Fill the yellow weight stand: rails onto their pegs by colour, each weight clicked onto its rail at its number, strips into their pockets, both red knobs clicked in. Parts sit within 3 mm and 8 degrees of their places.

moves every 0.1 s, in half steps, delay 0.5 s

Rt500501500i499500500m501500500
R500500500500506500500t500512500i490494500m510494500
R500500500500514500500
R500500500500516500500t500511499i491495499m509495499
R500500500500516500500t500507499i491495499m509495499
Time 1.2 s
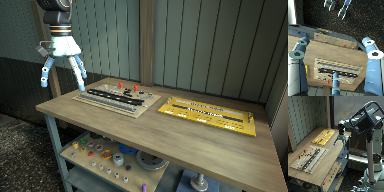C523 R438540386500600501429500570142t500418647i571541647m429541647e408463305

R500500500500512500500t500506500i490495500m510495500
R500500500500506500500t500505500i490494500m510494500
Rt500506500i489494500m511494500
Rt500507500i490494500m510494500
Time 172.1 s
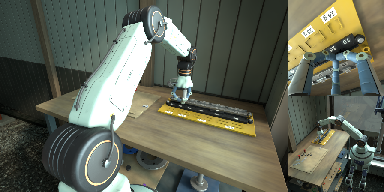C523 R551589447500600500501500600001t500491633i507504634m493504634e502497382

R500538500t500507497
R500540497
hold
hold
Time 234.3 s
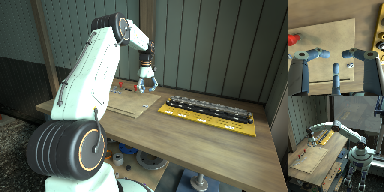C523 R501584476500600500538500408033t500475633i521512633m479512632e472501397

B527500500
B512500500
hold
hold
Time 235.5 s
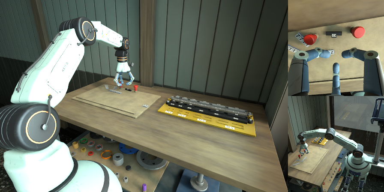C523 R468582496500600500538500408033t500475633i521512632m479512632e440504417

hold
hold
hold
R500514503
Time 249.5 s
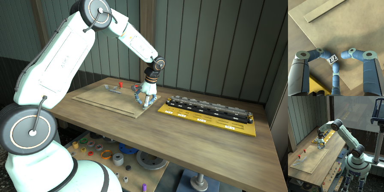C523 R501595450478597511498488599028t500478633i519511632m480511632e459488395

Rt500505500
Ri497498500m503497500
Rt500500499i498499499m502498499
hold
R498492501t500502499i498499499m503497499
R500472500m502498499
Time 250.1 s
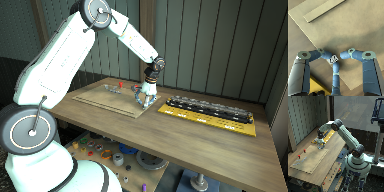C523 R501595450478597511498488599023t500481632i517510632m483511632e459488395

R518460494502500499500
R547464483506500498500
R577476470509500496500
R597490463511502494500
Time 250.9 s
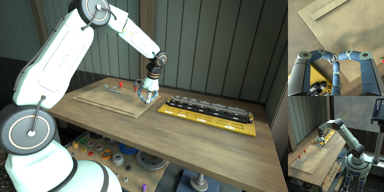C523 R504589449479597512498487599018t500482633i513508631m484510633e460486392

R526516491503500498500
hold
R502500499
hold
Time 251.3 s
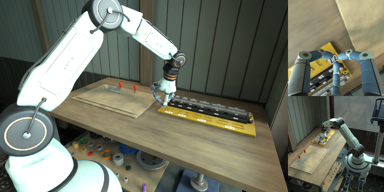C523 R524588442483596520497479598018t500482633i513507631m484510633e471489388

hold
hold
R500506497503504500500
R501512494506508501500
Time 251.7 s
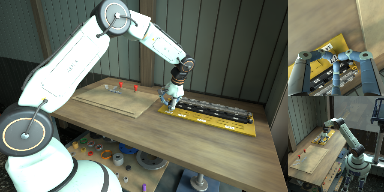C523 R534591439484596524497476597018t500482633i513507631m484510633e476492387

R502514496
R500514500m502496498
R498510501
hold
hold
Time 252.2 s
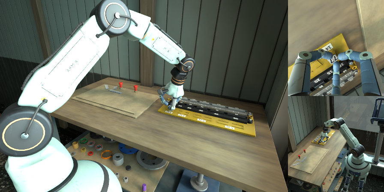C523 R534591439485596524498475597018t500482633i513507631m484510633e476492386

hold
hold
Rt500501499m501498499
Rt500501500m501500500
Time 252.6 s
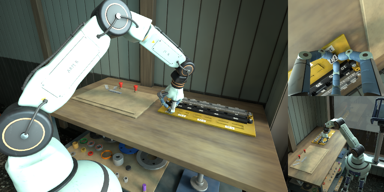C523 R534594438485595526500473596018t500482633i513507631m484510633e476492386

Rt500498500i502501500m498501500
Rt500495500i504502500m496502500
Rm496502500
Rm498501500
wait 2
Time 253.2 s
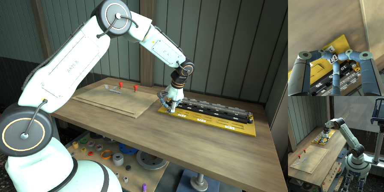C523 R534594438485595526500473596018t500482633i513507631m484510633e476492386

R500494500
R500484500t500499501
R500476500i502501500
R500476500i502502501
R500482500t500501499i502502501
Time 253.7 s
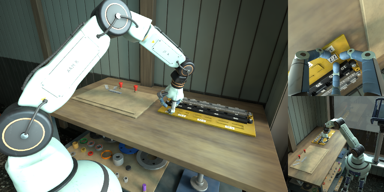C523 R534594438485595526500473596026t500478632i516509631m481512633e476492386

R500492500i502501501
Rm500499500
hold
hold
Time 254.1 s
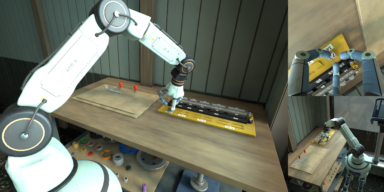C523 R534590438485595526500473596028t500477633i517510631m481512633e475491386

hold
R497480502
R492460509
R466458528498502501500
R438468551497502502500
R417482566495500504500
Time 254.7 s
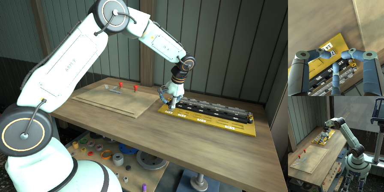C523 R534588438485595526500473596029t500478632i519511632m481511633e475490385

R408492573495500504500
R408498573495500504500
R408500573495500504500
R405500577497502502500
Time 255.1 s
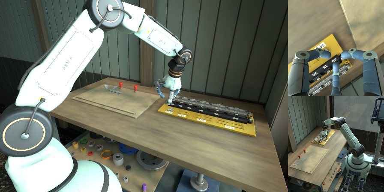C523 R529581442485595526501474597029t500478632i519511632m481511633e471488385

R405500577497502502500
R406500575495500504500
R408500573495500504500
R408500573497500502500
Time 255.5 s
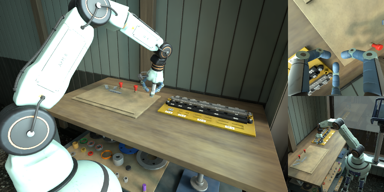C523 R511579456483596522502478597029t500478632i519511632m481511633e460485391

R406500575497500502500
R407500576497500502500
R407502576497500502500
R414510569495502504500
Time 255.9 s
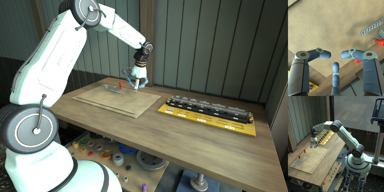C523 R487579475482597518503482598029t500478632i519511632m481511633e450487399

R428518558
R453528537500500503500
R474532519
R490520507
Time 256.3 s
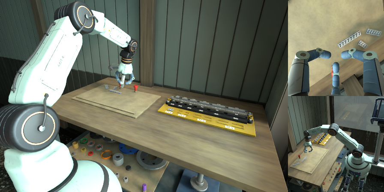C523 R466579491480597515504486599029t500478632i519511632m481511633e442492407

hold
R502500499500500500500
hold
hold
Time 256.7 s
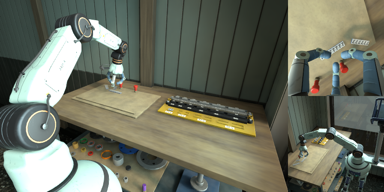C523 R452584502479597512504488599029t500478632i519511632m481511633e437500414

hold
R500516500
R500530500500502500500
R500536500
R499534498
R499528498
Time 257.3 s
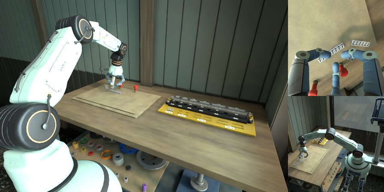C523 R451586502479597513504488599029t500478632i519511632m481511633e437501415

R500520500
R500510500
R500504500
Rt500500501
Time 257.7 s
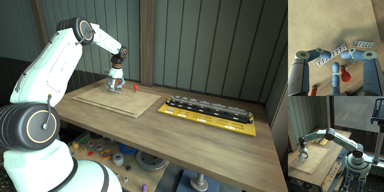C523 R451591502479597513505488599029t500478632i519511632m481511633e437503417

hold
Rt500504501i496498501m504498501
Ri496498500
Rt500504500i496498500
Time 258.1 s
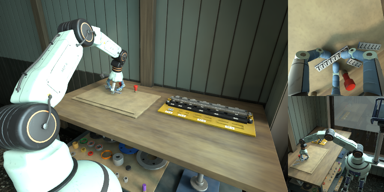C523 R451595502479597513505488599028t500478632i519511632m481511632e437504417

Rt500500499i499499499m501499499
Rt500501499i497498498m503498498
hold
R498500501m502498499
R498482501
R503460498500502500500t500502499
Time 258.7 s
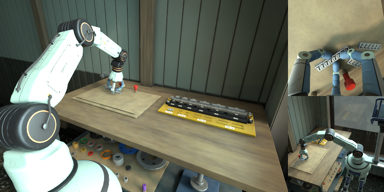C523 R451595502479597513505488599022t500481633i517510633m484510633e437504417

R521440485497512500500m502498499
R545434470494526499500
R572452452490542497500
R589478439488554497500
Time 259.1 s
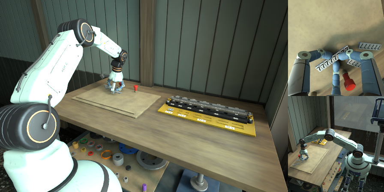C523 R451595502479597513505488599019t500481632i514508631m485510632e437504417

R597494433487558500500
R600498431489560498500
R599500432489560496500
R599500432489560496500
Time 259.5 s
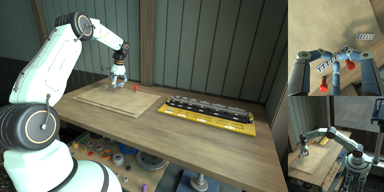C523 R458583497482597513519490598019t500481632i513508631m485510632e438498413

R597500433492558496500
R597500433492558496500
R597498433494560495500
R597500433494560495500
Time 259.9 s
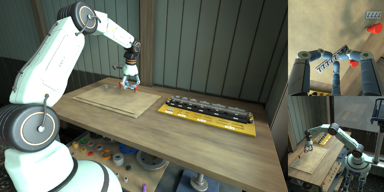C523 R480581483488599511560498580019t500481632i513508631m485510632e444492406

R597500433495560494500
R597500433498560494500
R599500432498560494500
R597500433498560494500
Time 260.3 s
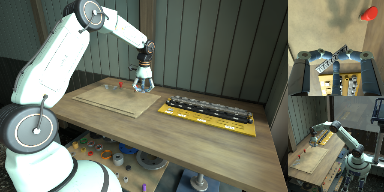C523 R502581468495599509589500545019t500481632i513508631m485510632e452489400

R597500433500560493500
R597500433501560492500m501496499
R599500432504560492500
R600500433504560492500
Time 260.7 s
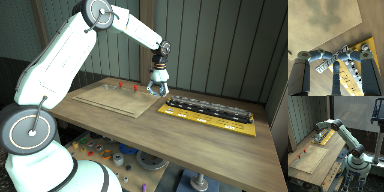C523 R525581453503600507600497500019t500481632i513508631m485510632e461489395

R600500433504560492500
R597500433506560491500
R597500433507558490500
R599500432508558491500
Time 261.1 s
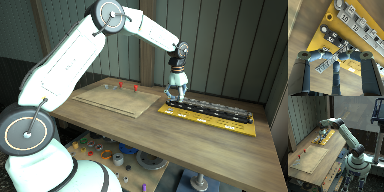C523 R547581438510599505589493455019t500481632i513508631m484510633e471491390

R600502433510560490500m503498498
R597506436510558490500
R586518441510552490500
R572532452508542491500
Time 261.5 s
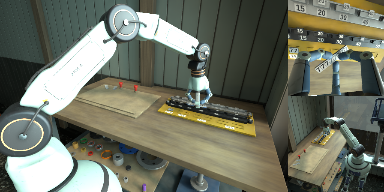C523 R569581423517598503559492420019t500481632i513508631m484509633e482496384

R543540471505526494500
R520540487502512496500
R505524496
R500508500500500500500
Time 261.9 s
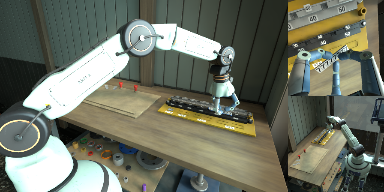C523 R591582409524597501518497402019t500481632i513508631m484509633e495506378

hold
hold
hold
R497494502499504498500
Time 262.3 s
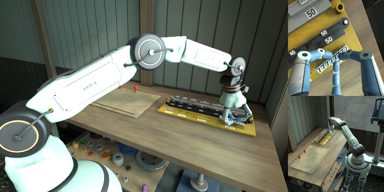C523 R600590403527596500501500400019t500481632i513508631m484510633e502514375

R495490504499508498500
hold
hold
R500500500498500501500
hold
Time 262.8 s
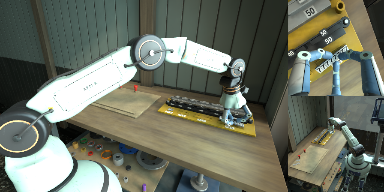C523 R600591403527596500501500400019t500481632i513508631m484510633e502515375

hold
hold
hold
R500502500503500498500
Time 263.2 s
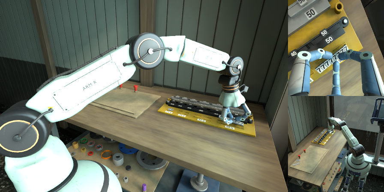C523 R599590404528596499498499400019t500481632i513508631m484510633e501514376

R499506498506500495500
R499510498505500496500
R500514500
R501516502
R500514500
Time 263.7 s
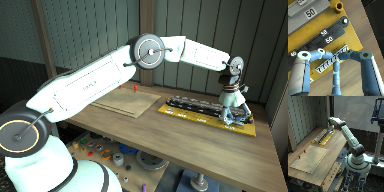C523 R599590404528596498498499400019t500481632i513508631m484510633e501514376

R499508498
Rt500502500m502496498
hold
hold
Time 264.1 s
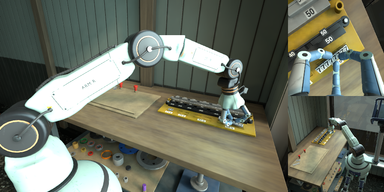C523 R599592404530595501498502400019t500481632i513508631m484510633e500512375

hold
Rt500501499m501498499
Rt500500499m500501500
Rt500498500i502501500m498501500
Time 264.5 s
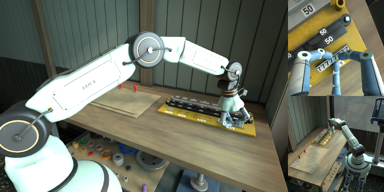C523 R599594404530595501498502400019t500481632i513508631m485510633e501513375

Rt500496500i504502500m496502500
hold
hold
hold
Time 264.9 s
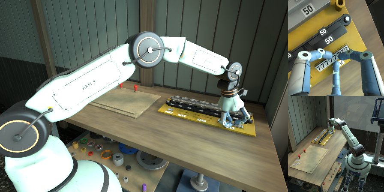C523 R599594404530595501498502400019t500481633i513508631m485509633e501513375

Ri501501500
R500494500
R500484500
R500476500i501501501
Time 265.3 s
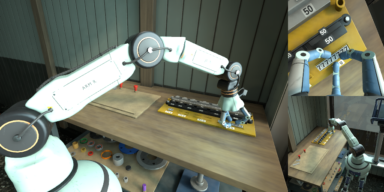C523 R599593404530595501498502400025t500478633i516509631m482511633e501513375

R500476500
R500482500i501501501
R500490500t500501500i501501501
hold
Ri501500501
